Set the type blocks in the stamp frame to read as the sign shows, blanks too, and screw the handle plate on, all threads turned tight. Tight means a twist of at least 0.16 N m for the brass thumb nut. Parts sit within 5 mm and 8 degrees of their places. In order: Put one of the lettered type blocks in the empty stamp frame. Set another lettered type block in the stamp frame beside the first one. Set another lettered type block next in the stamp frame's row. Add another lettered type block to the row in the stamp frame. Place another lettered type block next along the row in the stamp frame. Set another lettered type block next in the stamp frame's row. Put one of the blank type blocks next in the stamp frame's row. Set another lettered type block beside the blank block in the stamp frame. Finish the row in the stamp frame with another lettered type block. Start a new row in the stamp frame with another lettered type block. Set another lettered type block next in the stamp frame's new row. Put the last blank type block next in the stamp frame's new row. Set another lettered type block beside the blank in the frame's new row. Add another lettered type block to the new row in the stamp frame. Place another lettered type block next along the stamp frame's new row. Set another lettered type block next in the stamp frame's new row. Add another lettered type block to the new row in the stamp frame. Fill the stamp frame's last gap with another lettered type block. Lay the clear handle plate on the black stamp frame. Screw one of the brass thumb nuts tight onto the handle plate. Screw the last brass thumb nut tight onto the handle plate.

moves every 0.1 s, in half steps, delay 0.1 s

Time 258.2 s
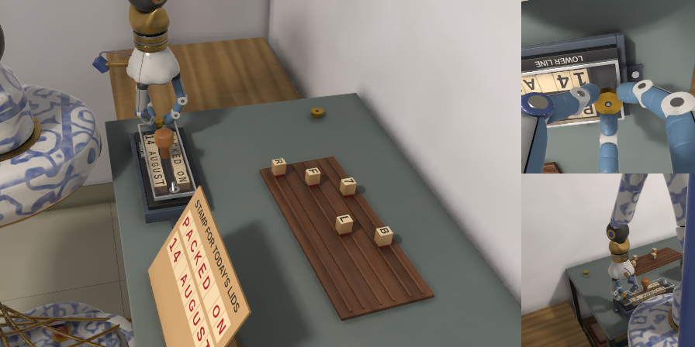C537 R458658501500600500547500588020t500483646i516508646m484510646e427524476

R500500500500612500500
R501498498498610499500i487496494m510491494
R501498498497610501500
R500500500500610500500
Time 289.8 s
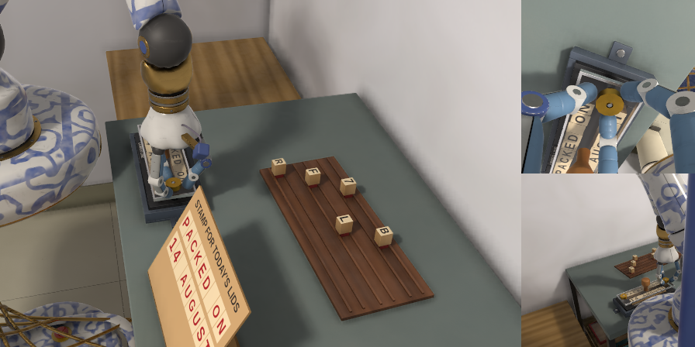C537 R471658453500600500401500489027t500480646i519511646m480511646e435531487

R498500499500392500500t500497501i501501501m499501501
R500500500500394500500
R500498500500392500500
R500498500502392501500
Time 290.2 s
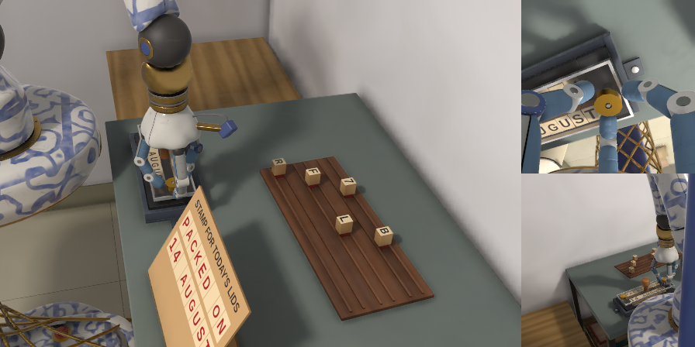C537 R471658453500600500448500415031t500476647i520512646m480512646e434528478

R500500500503392499500i501500500
R500500500501392498500
R498498499501392498500
R500498500500394500500
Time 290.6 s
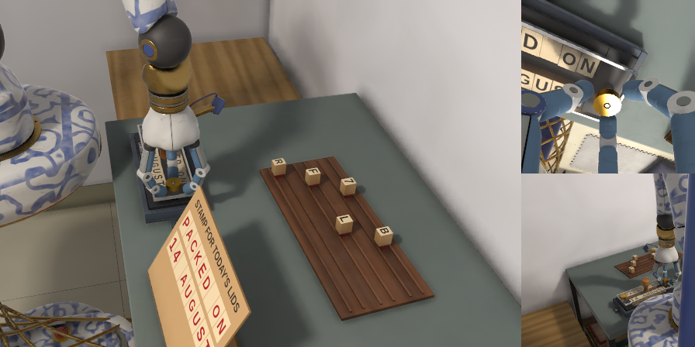C537 R471658453500600500528500404032t500476647i521512647m479512647e432526472

R500500500500394500500
R500500500500392500500
R498500499500392500500
R500500500502392501500
